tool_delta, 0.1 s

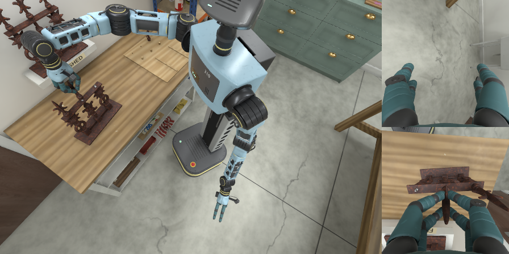R -470 672 491, -1 100 -1, -49 -2 -87, 0, tips 18 -6 130, 19 9 130, -19 9 130, -19 -7 130. L 266 1209 4, -8 70 -71, -46 -66 -60, 112, tips 19 66 131, 19 -66 131, -19 -66 131, -19 66 131. Base. Camera 1827, 6 90 43, 100 -7 0

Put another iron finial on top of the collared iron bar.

R498501510501499500500t499522487i501463471m501464472r501535473 L500500500r500500500 B500500500
